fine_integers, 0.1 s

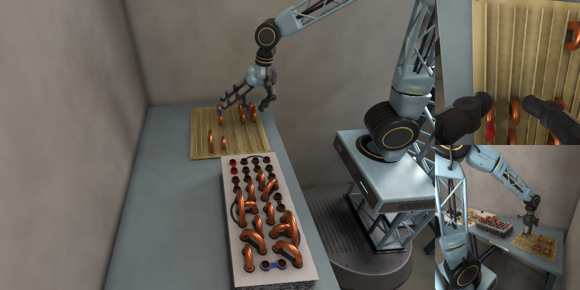R 512 -169 130, 13 2 -99, 99 1 13, 33, tips 0 -29 176, 30 125 157, 0 27 178, -30 124 157. Base. Camera 684 685 694, -1 -75 -66, -100 6 -5
51241,-16861,13028,21451,21796,1628,3271,0,-2914,17606,3034,12487,15688,0,2687,17809,-3034,12449,15717,0,0,0

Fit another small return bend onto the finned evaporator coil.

50737,-22568,12428,21433,21747,1540,3253,0,-2848,17604,3034,12430,15695,0,2700,17803,-3034,12380,15758,-2,0,-3
